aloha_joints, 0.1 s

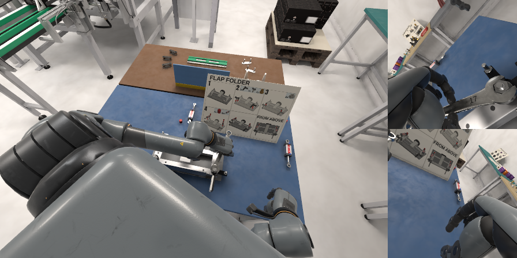R joints -33 28 -43 134 -30 -66 51, 322 -142 128, 0 -1 -100, 100 -8 0, 12, tips 17 27 124, 25 66 125, 6 44 74, -13 40 67. L joints 6 55 -56 121 21 -35 2, 414 104 81, 19 3 -98, -46 89 -6, 5, tips 17 -29 108, 25 -57 108, 6 -45 63, -14 -43 57. Torso joints 853. Base. Head 36 58. Camera 106 42 743, 43 31 -85, 59 -81 0
[0.108, 0.957, -0.984, 2.104, 0.370, -0.616, 0.032, 0.06, 0.017, -0.029, 0.108, 0.025, -0.057, 0.108, 0.006, -0.045, 0.063, -0.014, -0.043, 0.057, -0.570, 0.494, -0.752, 2.335, -0.521, -1.148, 0.890, 0.12, 0.017, 0.027, 0.124, 0.025, 0.066, 0.125, 0.006, 0.044, 0.074, -0.013, 0.040, 0.067, 0.853, 0.000, 0.000, 0.000, 0.626, 1.012]

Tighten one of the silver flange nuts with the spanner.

[0.178, 0.973, -1.035, 2.102, 0.447, -0.600, -0.035, 0.00, 0.019, -0.035, 0.105, 0.025, -0.052, 0.105, 0.006, -0.045, 0.063, -0.013, -0.043, 0.057, -0.572, 0.498, -0.748, 2.337, -0.517, -1.144, 0.890, 0.12, 0.017, 0.027, 0.124, 0.025, 0.066, 0.124, 0.006, 0.044, 0.074, -0.013, 0.040, 0.066, 0.853, 0.000, 0.000, 0.000, 0.626, 1.012]
